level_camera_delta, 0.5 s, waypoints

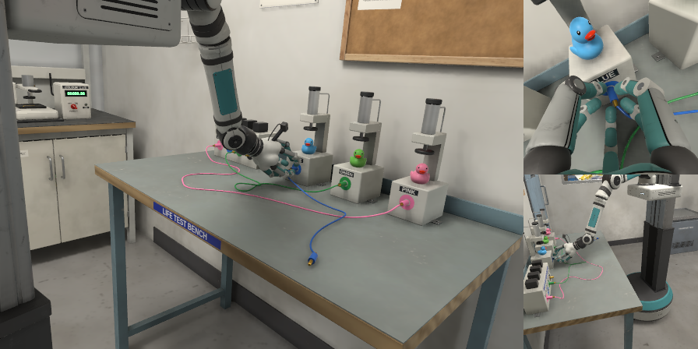R 108 294 1188, 72 44 53, -21 87 -44, 31, tips 0 -23 146, 21 -7 146, 14 19 147, -13 19 147, -22 -7 146. Base. Camera 358, 2 27 96, 100 -7 0

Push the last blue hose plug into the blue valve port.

R436423440492517547501t500500500i500500500m500500500r500500500l500501500 B500500500
